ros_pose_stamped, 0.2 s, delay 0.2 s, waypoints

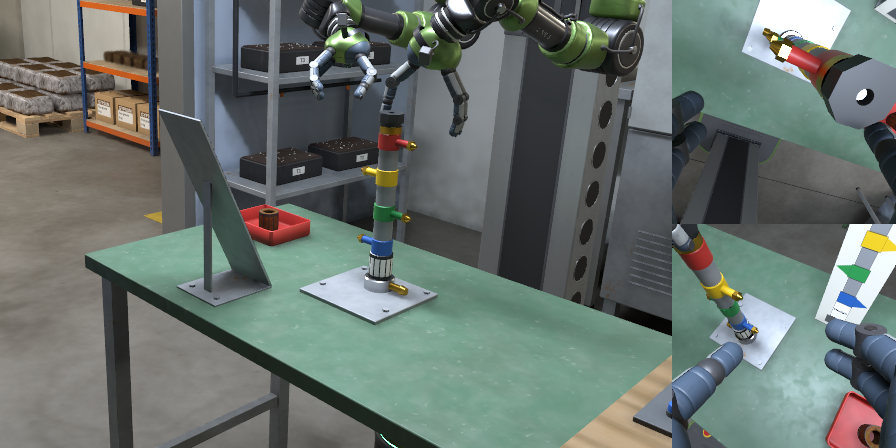R 456 -156 332, 63 44 -64, 58 -82 0, 57, tips 0 -38 146, 12 37 146, -12 36 146. L 487 66 320, 4 -10 -99, 34 -93 11, 112, tips 0 66 145, 12 -62 147, -12 -63 147. Base. Camera 1545 849 563, -70 -64 -32, -69 73 5
right_pose: {position: {x: 0.4557, y: -0.1561, z: 0.3322}, orientation: {x: -0.864, y: -0.274, z: -0.403, w: 0.126}}
right_gripper: {position: 0.0573}
right_thumb: {thumb_x: 0.0000, thumb_y: -0.0380, thumb_z: 0.1456}
right_index: {index_x: 0.0115, index_y: 0.0366, index_z: 0.1463}
right_middle: {middle_x: -0.0115, middle_y: 0.0362, middle_z: 0.1462}
left_pose: {position: {x: 0.4870, y: 0.0665, z: 0.3201}, orientation: {x: 0.983, y: 0.173, z: 0.012, w: 0.053}}
left_gripper: {position: 0.1120}
left_thumb: {thumb_x: 0.0000, thumb_y: 0.0665, thumb_z: 0.1449}
left_index: {index_x: 0.0115, index_y: -0.0625, index_z: 0.1469}
left_middle: {middle_x: -0.0115, middle_y: -0.0627, middle_z: 0.1469}
base: {forward: 0.0000, left: 0.0000, turn_left: 0.000}

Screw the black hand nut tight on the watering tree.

right_pose: {position: {x: 0.4575, y: -0.1559, z: 0.3316}, orientation: {x: -0.864, y: -0.274, z: -0.402, w: 0.126}}
right_gripper: {position: 0.0577}
right_thumb: {thumb_x: 0.0000, thumb_y: -0.0380, thumb_z: 0.1447}
right_index: {index_x: 0.0115, index_y: 0.0370, index_z: 0.1463}
right_middle: {middle_x: -0.0115, middle_y: 0.0366, middle_z: 0.1462}
left_pose: {position: {x: 0.5196, y: 0.0443, z: 0.3228}, orientation: {x: 0.983, y: 0.182, z: 0.005, w: 0.031}}
left_gripper: {position: 0.1010}
left_thumb: {thumb_x: 0.0000, thumb_y: 0.0557, thumb_z: 0.1457}
left_index: {index_x: 0.0115, index_y: -0.0555, index_z: 0.1469}
left_middle: {middle_x: -0.0115, middle_y: -0.0557, middle_z: 0.1469}
base: {forward: 0.0002, left: -0.0002, turn_left: 0.000}
